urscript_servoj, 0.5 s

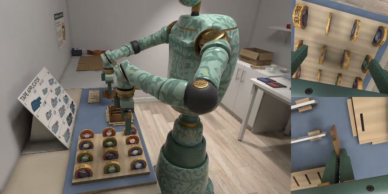R joints 64 37 -74 97 100 -109 89, 464 -184 107, 0 -1 -100, -4 100 -1, 4. L joints 65 60 -70 118 110 -112 96, 399 276 170, 0 0 -100, -6 100 0, 110. Torso joints 382. Base. Camera 448 948 602, -16 -89 -43, -99 17 4
servoj([1.1202, 0.6484, -1.2998, 1.6941, 1.7493, -1.8989, 1.5569]) # right
rq_move(246) # right
servoj([1.1324, 1.0419, -1.2177, 2.0641, 1.9252, -1.9484, 1.6687]) # left
rq_move(0) # left
set_torso([0.382])
set_base([0.000, 0.000, 0.0000])

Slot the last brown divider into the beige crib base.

servoj([1.0879, 0.5435, -1.3720, 1.7528, 1.6737, -1.8834, 1.7195]) # right
rq_move(255) # right
servoj([1.1322, 1.0422, -1.2175, 2.0650, 1.9248, -1.9479, 1.6690]) # left
set_base([0.000, 0.000, -0.0002])
